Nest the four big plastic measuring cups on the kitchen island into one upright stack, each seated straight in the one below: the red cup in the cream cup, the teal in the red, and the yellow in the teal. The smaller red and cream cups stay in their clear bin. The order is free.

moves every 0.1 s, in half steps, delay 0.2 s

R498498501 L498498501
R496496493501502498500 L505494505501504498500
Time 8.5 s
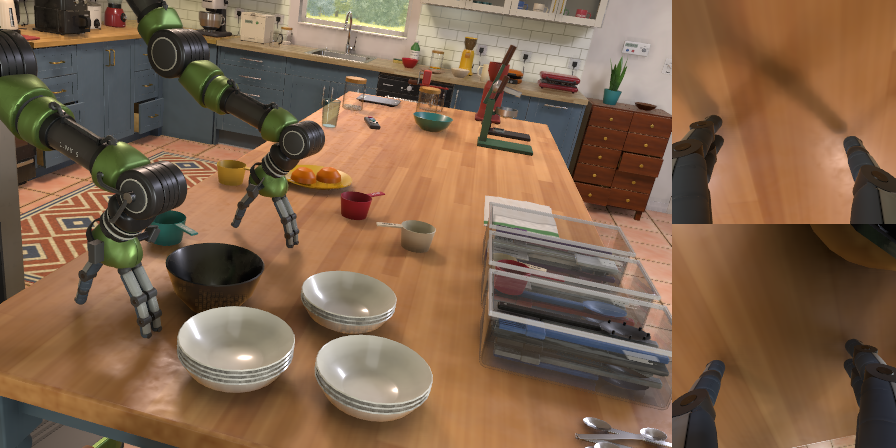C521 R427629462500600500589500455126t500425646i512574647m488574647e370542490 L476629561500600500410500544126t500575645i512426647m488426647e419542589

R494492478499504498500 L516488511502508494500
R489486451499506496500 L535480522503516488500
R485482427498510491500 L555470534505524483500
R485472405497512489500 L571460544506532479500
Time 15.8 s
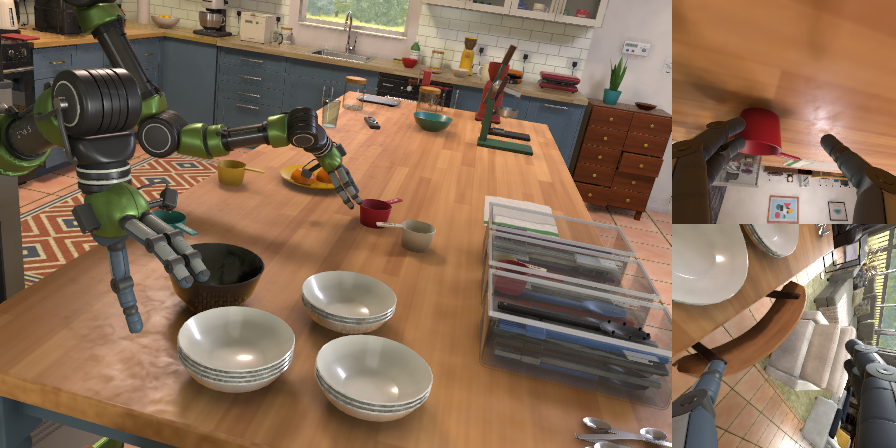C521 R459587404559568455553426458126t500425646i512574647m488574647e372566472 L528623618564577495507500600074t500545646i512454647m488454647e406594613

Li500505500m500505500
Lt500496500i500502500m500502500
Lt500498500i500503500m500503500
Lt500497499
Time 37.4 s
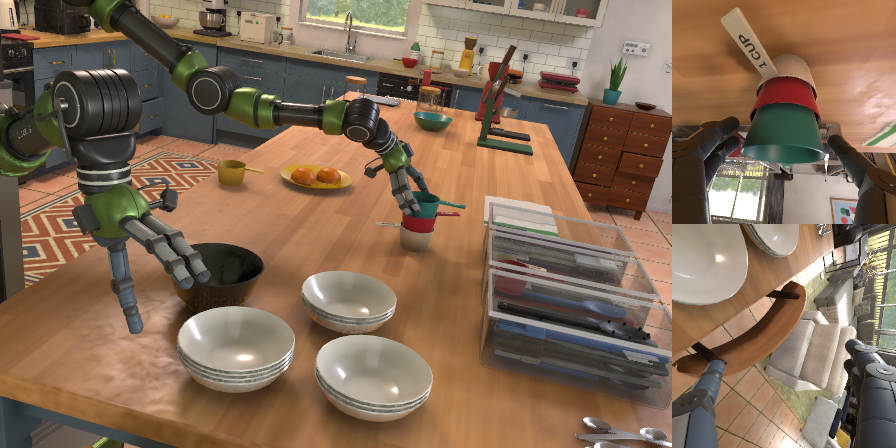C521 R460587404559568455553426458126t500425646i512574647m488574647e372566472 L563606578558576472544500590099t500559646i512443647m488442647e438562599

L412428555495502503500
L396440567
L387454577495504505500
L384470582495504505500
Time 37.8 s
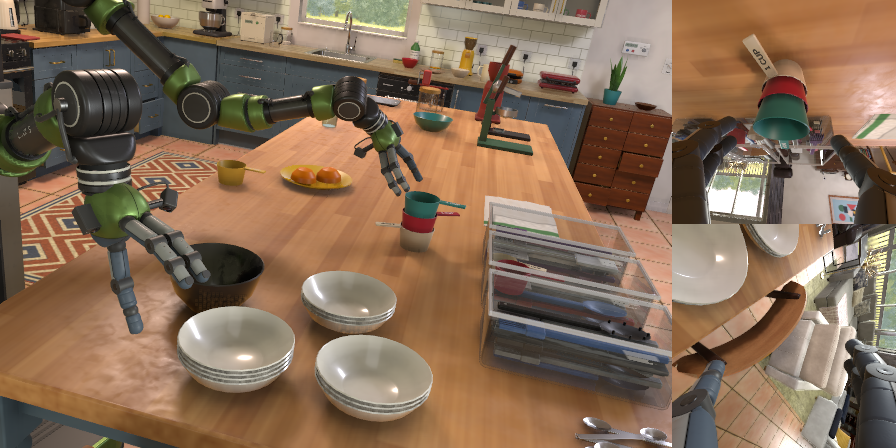C521 R460587404559568455553426458126t500425646i512574647m488574647e372566472 L552594584558576471544501590103t500561646i512441647m488440647e428576604

L382480583495504505500
L381490585495502505500
L380496587496502505500
L380502587496502505500
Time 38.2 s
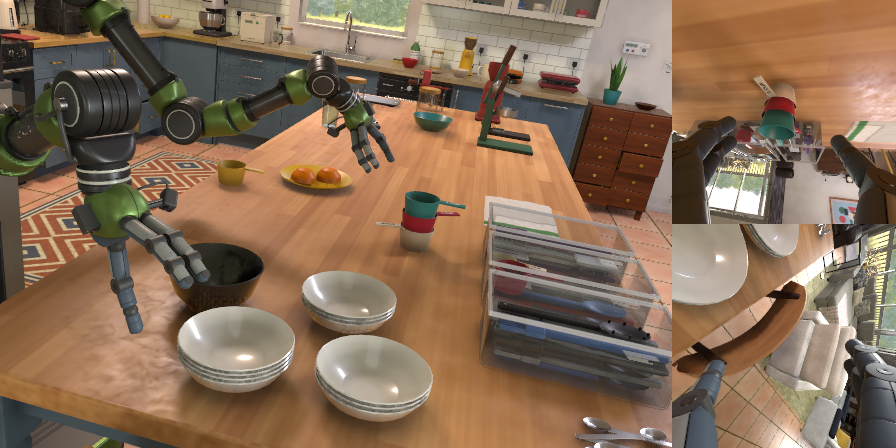C521 R459587404559568455553426458126t500425646i512574647m488574647e372566472 L534589597556576467546504589103t500561646i512441647m488440647e417587611

L381504585496502505500
L381508585496500505500
L381510585496500505500
L379512585
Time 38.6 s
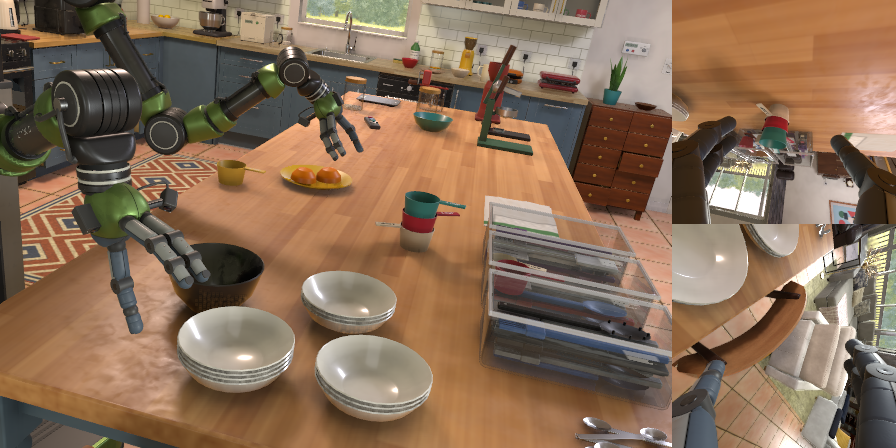C521 R460587404559568455553426458126t500425646i512574647m488574647e372566472 L515589611554577465546507588103t500561646i512441647m488440647e405596618

L379512585498500506500
L380514583
L380516583498498506500
L378518580
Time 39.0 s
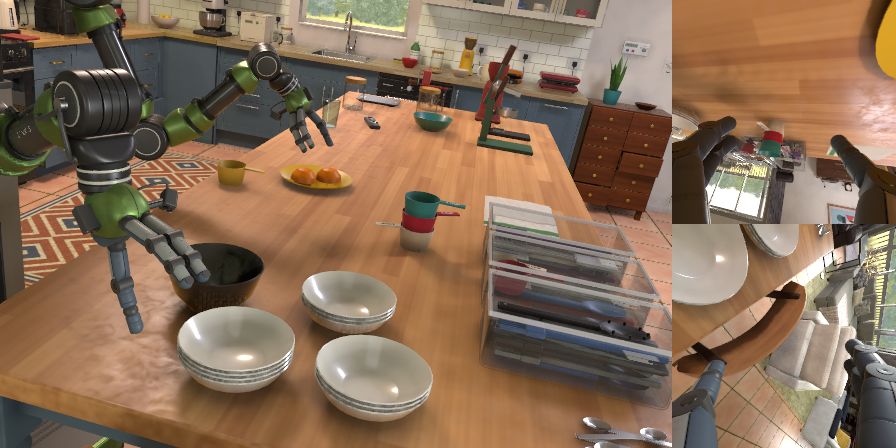C521 R460587404559568455553426458126t500425646i512574647m488574647e372566472 L496591624552578464546510588103t500561646i512441647m488440647e391601622

L379520579499498504500
L379522577501496504500
L379524577
L378528574503494503500
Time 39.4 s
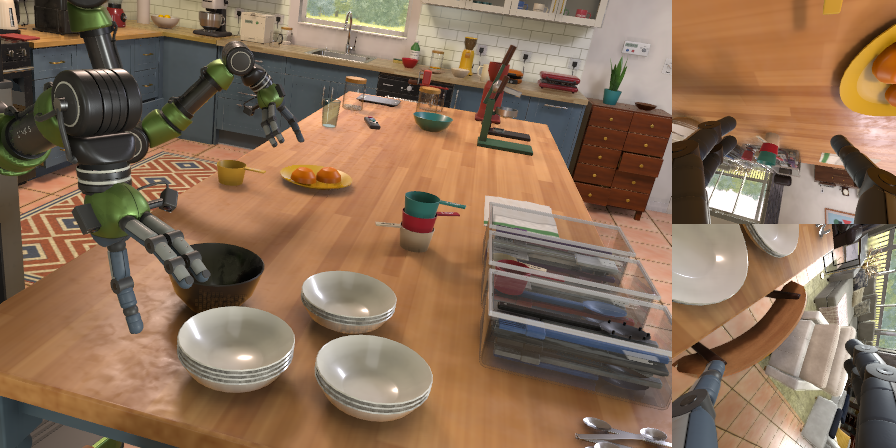C521 R460587404559568455553426458126t500425646i512574647m488574647e372566472 L477594637551578464545511589103t500561646i512441647m488440647e376605623

L376530572505494504500
L378536568507490504500
L379542564508490502500
L390552553510488501500
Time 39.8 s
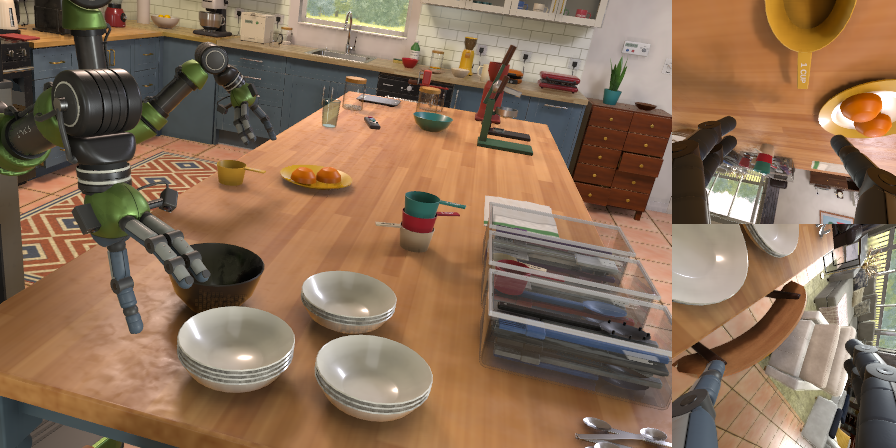C521 R459587404559568455553426458126t500425646i512574647m488574647e372566472 L458599649551580467542510590103t500561646i512441647m488440647e361607619

L406560538513486499500
L433558519513488497500
L456552502514490495500
L476534496
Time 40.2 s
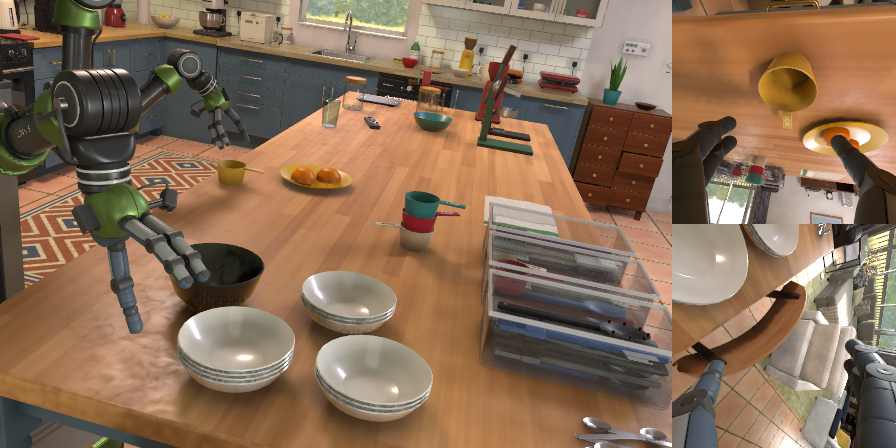C521 R459587404559568455553426458126t500425646i512574647m488574647e372566472 L441607657552581475536506593103t500561646i512441647m488440647e347605607

hold
hold
L498502501
hold
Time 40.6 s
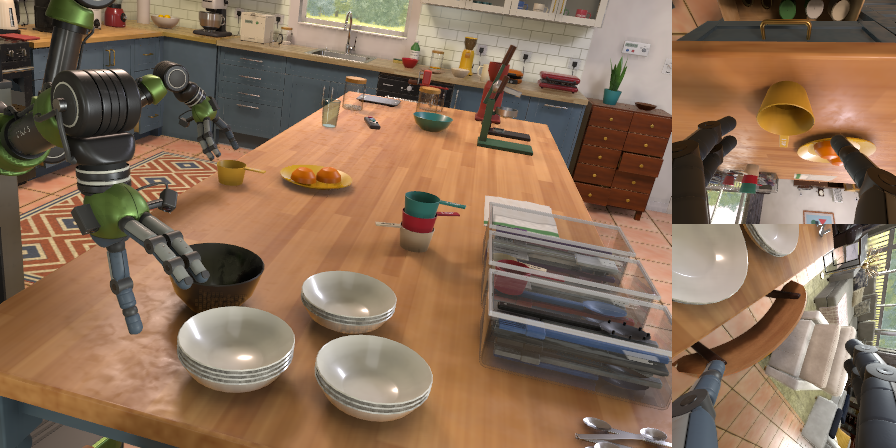C521 R459587404559568455553426458126t500425646i512574647m488574647e372566472 L437612657555582481533500594103t500561646i512441647m488440647e340603602

hold
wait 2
L499502502
hold
hold
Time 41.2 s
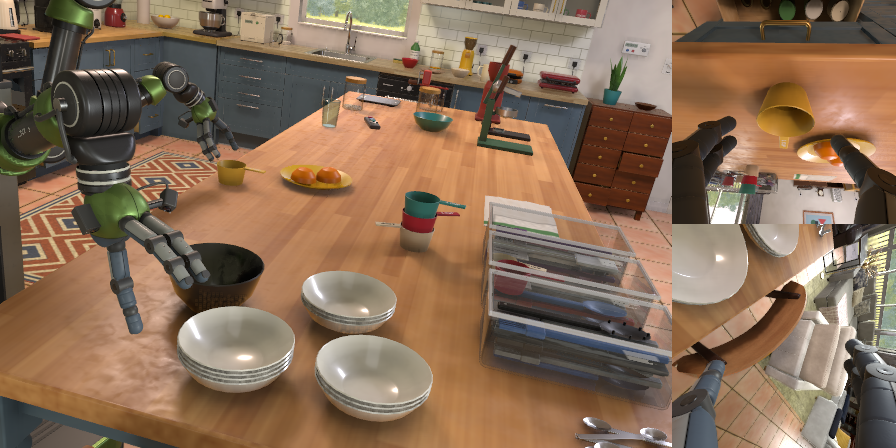C521 R459587404559568455553426458126t500425646i512574647m488574647e372566472 L437613657555582481533500595103t500561646i512441647m488440647e340603602

hold
hold
L508514500t500496500i500504500m500504500
L517530498
L526546495502498501500i500504500
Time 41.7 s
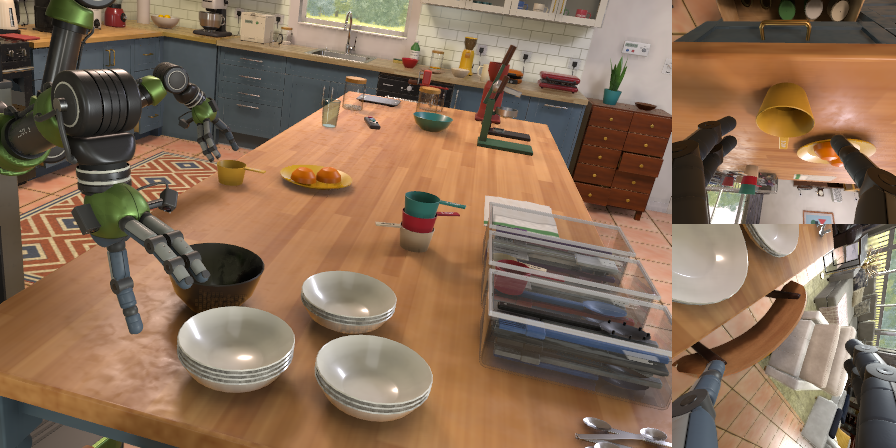C521 R459587404559568455553426458126t500425646i512574647m488574647e372566472 L438613657555582481533500595102t500560646i512441647m488441647e340603602

L526552495t500493500i500507500m500507500
L522550496t500489500i500511500m500511500
L513544497500500500500t500489500i500511500m500511500
L506530500t500489500i500511500m500511500
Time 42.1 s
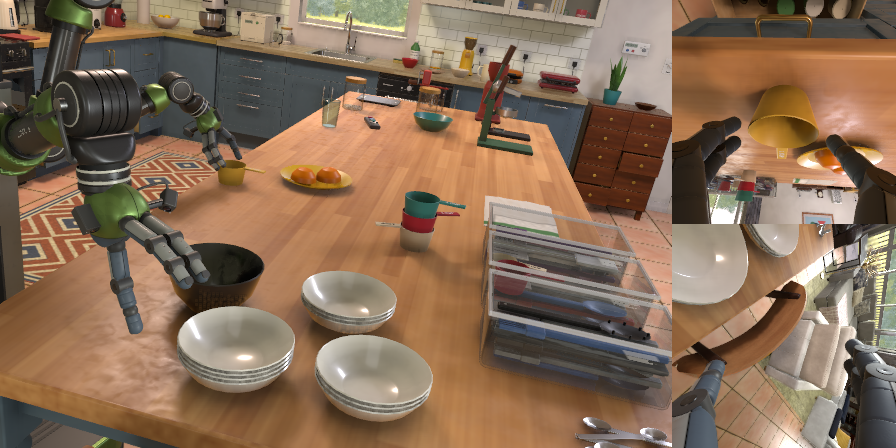C521 R459587404559568455553426458126t500425646i512574647m488574647e372566472 L442621656554582482532500595085t500552646i512450647m488449647e338603603

L502516501t500499500i500501500m500501500
Lt500497500i500502500m500502500
hold
Lt500495499i500504499m500504499
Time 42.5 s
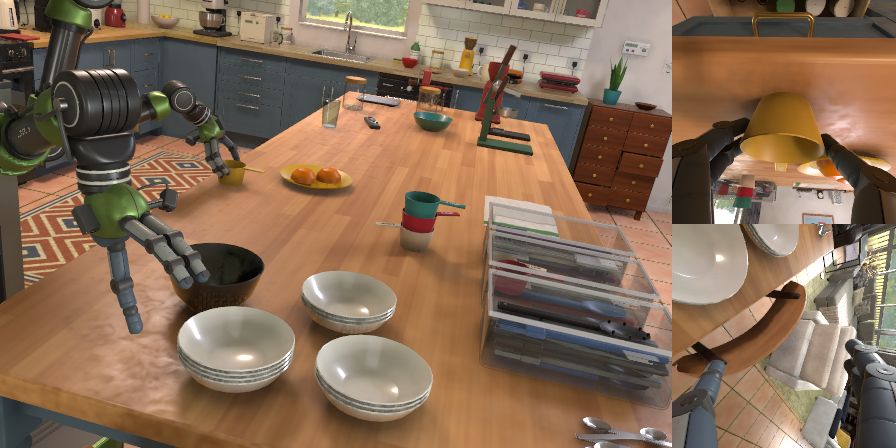C521 R459587404559568455553426458126t500425646i512574647m488574647e372566472 L443625656554582482532500595073t500545646i512456647m488455647e338603603

Lm500505499
L499492502t500495500i500505500
L499476502t500495500m500505500
L505452497
L515426492
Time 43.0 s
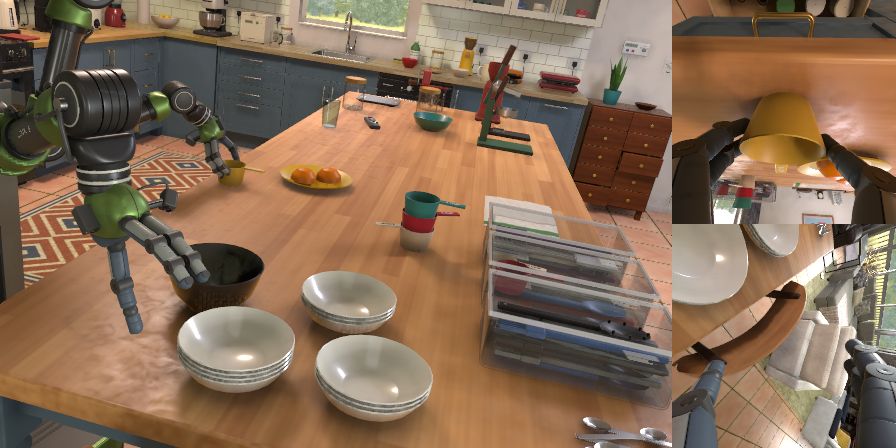C521 R459587404559568455553426458126t500425646i512574647m488574647e372566472 L443624656554582482532500595070t500544645i512458647m488457646e338603604

L534410480500504500500
L561404467500506500500
L586414453500508500500
L603426441498510499500
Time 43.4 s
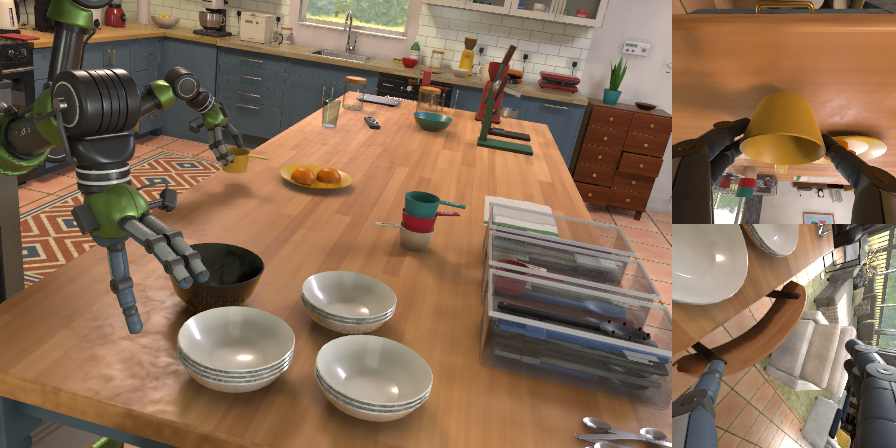C521 R459587404559568455553426458126t500425646i512574647m488574647e372566472 L448611653554582481533499594070t500544645i512458647m488457646e345605610

L611440435498510499500
L617450431498510499500
L617458429500510500500
L620464427500510500500
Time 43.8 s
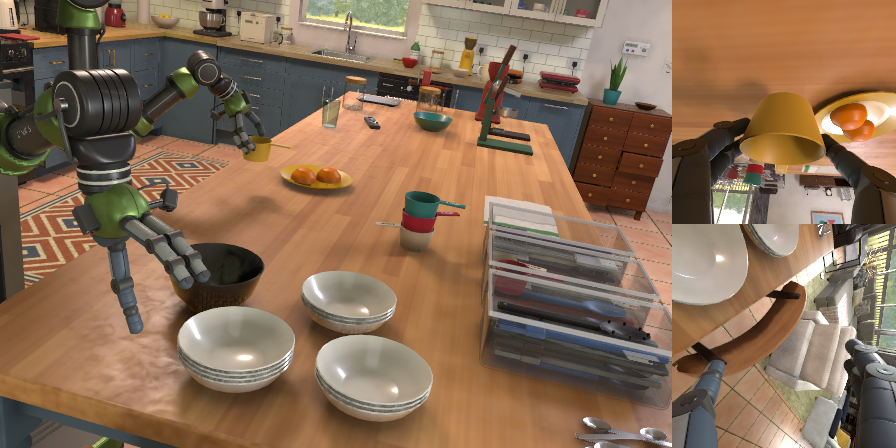C521 R460587404559568455553426458126t500425646i512574647m488574647e372566472 L465601644553582478538500592070t500544645i512458647m488457646e362607619

L620468425501508498500
L620472425499508498500
L619474423499508498500
L619476423
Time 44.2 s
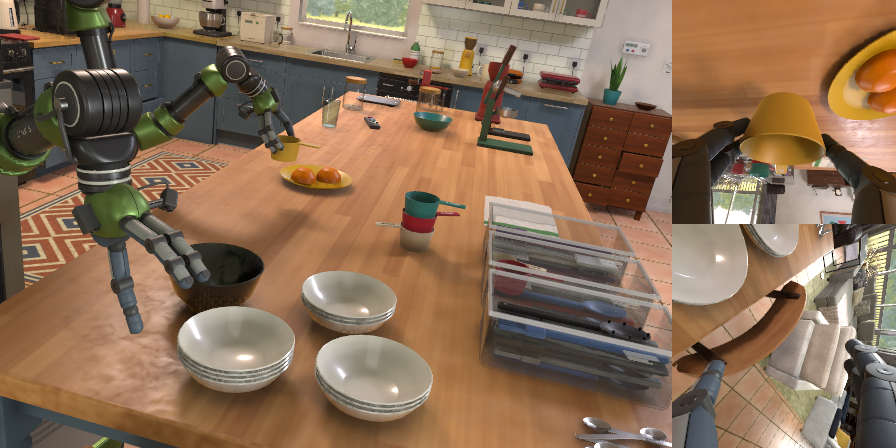C521 R460587404559568455553426458126t500425646i512574647m488574647e372566472 L484596632552582476542500591070t500544645i512458647m488457646e381604621

L617478422500506500500
L617480422500506500500
L617480422500506500500
L617482420500506500500
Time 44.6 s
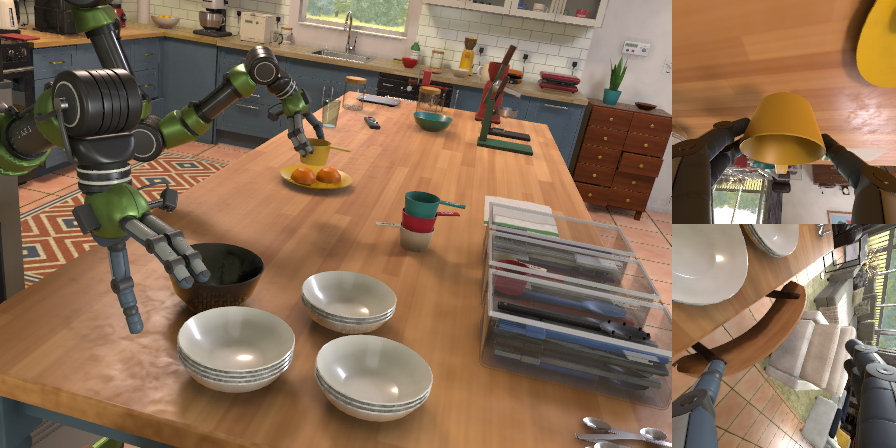C521 R460587404559568455553426458126t500425646i512574647m488574647e372566472 L504593619551582474546500589070t500544645i512458647m488457646e398599618

L617482420
L618484418500506500500
L617484420501506498500
L616484418
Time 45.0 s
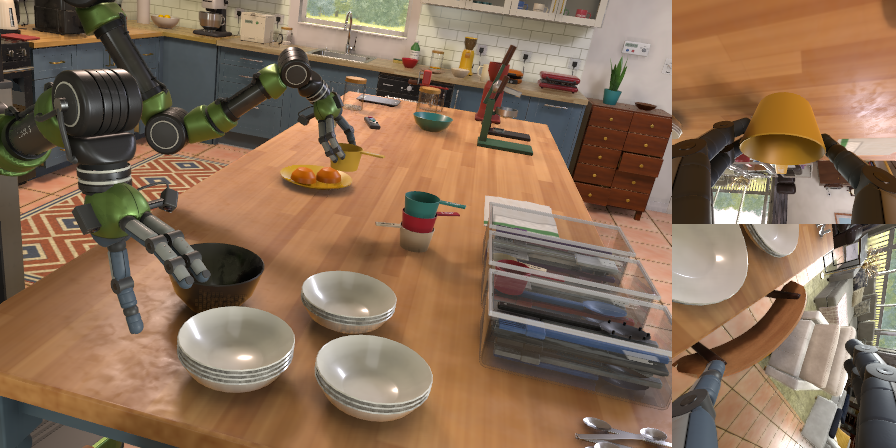C521 R460587404559568455553426458126t500425646i512574647m488574647e372566472 L523590606549583473548500588070t500544645i512458647m488457646e414590613

L614486417499504496500
L614486417498504493500
L611488421494506490500
L606488425492506485500
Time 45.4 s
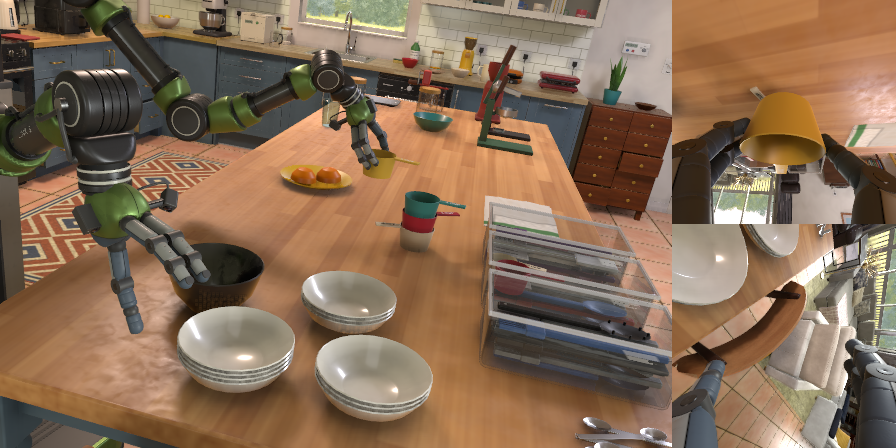C521 R460587404559568455553426458126t500425646i512574647m488574647e372566472 L540589595549582472550500586070t500544645i512458647m488457646e424581609

L591490434488504482500
L573492446489504480500
L550498462490502485500
L527504478
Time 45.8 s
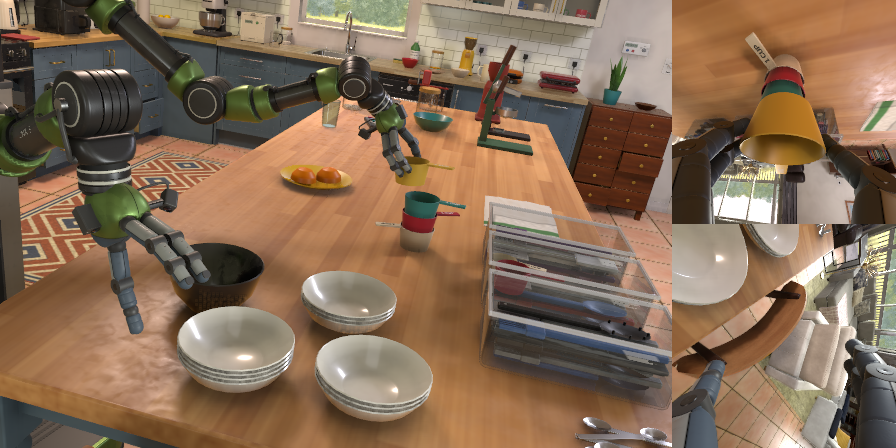C521 R460587404559568455553426458126t500425646i512574647m488574647e372566472 L558587581555577466553500585070t500544645i512458647m488457646e436566603

L510508492
L500508500
L498506501
L497504503
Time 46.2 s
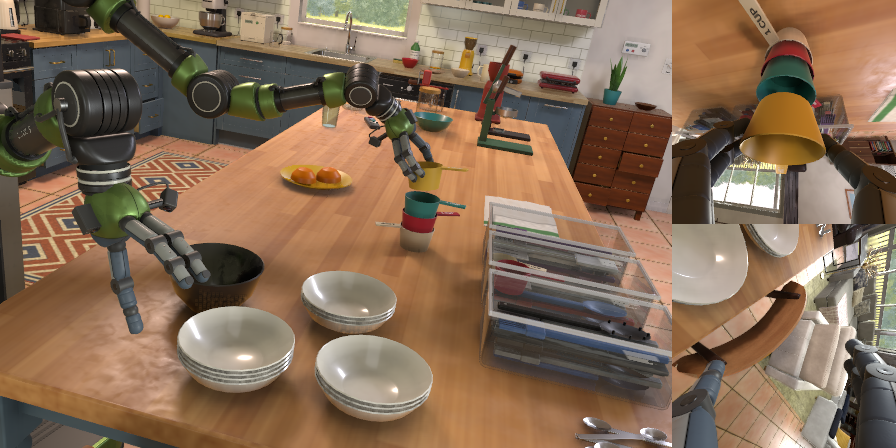C521 R460587404559568455553426458126t500425646i512574647m488574647e372566472 L562588579557573464554500584070t500544645i512458647m488457646e437564602

L498502501
hold
hold
hold
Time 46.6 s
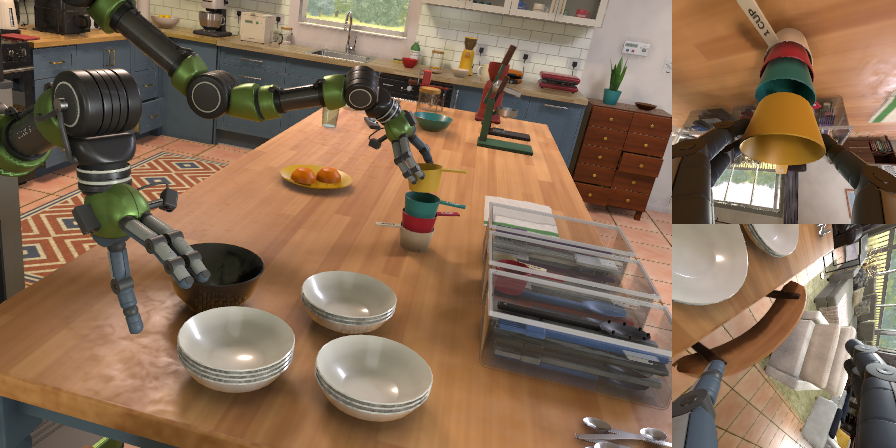C521 R460587404559568455553426458126t500425646i512574647m488574647e372566472 L562589579557573464554500584070t500544645i512458647m488457646e437564602

hold
hold
hold
L496496501
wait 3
L498502499502500501500
L501508498503500503500
L501516496
L499518498504500501500
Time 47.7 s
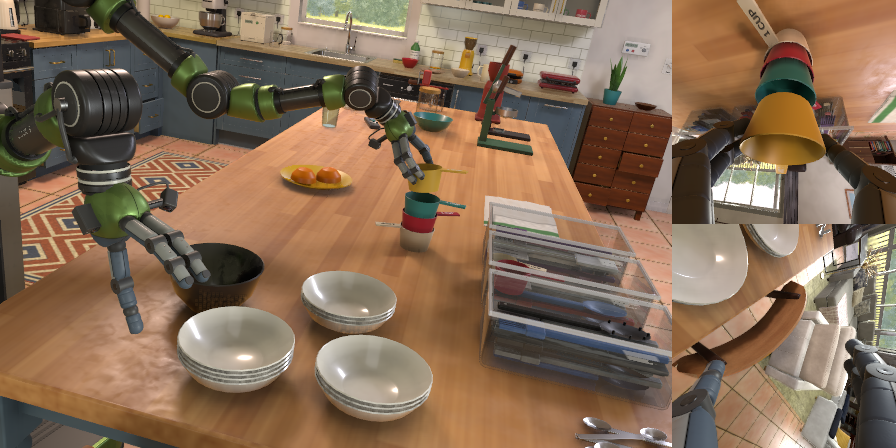C521 R460587404559568455553426458126t500425646i512574647m488574647e372566472 L562589579557574464554500584070t500544645i512458647m488457646e437564602

L496518501
L493514502502500501500
L495510503504500507500
L500506500509500513500
